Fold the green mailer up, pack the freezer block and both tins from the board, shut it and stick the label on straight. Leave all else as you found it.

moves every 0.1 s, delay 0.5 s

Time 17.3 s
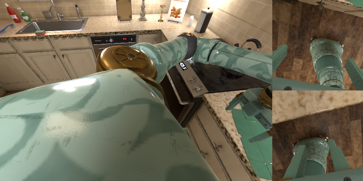C549 R622631194500600500511500401040e553596191 L590597295501600500512500401110e541552348 E583549

hold
E493499
E473499
E444498
E413497
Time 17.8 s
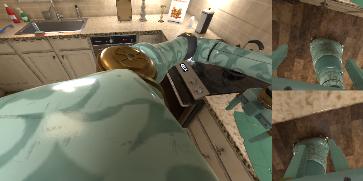C549 R622631195500600500511500401040e553596190 L590597295501600500512500401110e542552347 E583549

E385496
E363495
E350495
E345495
E350495
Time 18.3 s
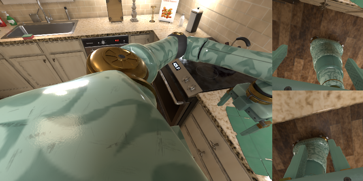C548 R625631213500600500526500403040e558596199 L579597308501600500526500404110e524552353 E575548

E365495
E387496
E417497
E451498
hold
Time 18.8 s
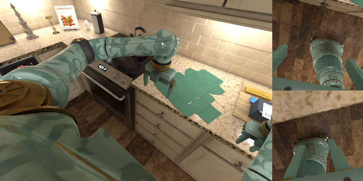C547 R600631307500600500586500448040e562597249 L501598343500600501586500449110e430553336 E530547

hold
hold
hold
hold
hold
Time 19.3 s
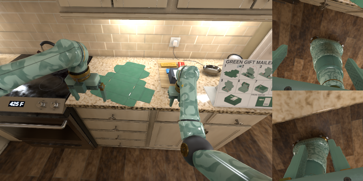C546 R548632347500600500600500497040e543597278 L444598330500600501600500498110e386553289 E501546

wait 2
R500499500500499499500
R501498500501497497500
R501497500501496495500
R501496500501495494500e504502499
R501495501502493493500e507503499
R502495501502492491500e506503498
R501495501502490489500e505503498
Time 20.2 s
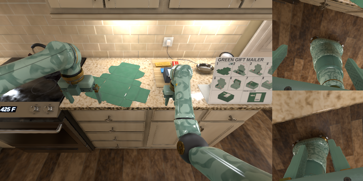C546 R546632348501600500600499500040e542597279 L443598329500600501600500500110e385553287 E500546

R501494501503489487500e507503497
R501492502504487486500e508503497
R503491503504485484500e509504497
R505489505504483481500e512504498
R507484509506480477500e516504498
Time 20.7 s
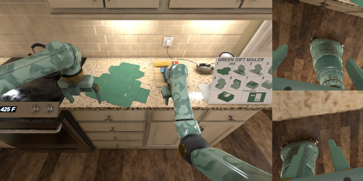C546 R547629349516599504598484513040e544599278 L443598329500600501600500499110e384553287 E500546

R510479515508477473500e519503498
R512471521510473468500e525502499
R509463526512470464500e530500500
R502459528512467462500e533499500
R491459526512466462500e535497500
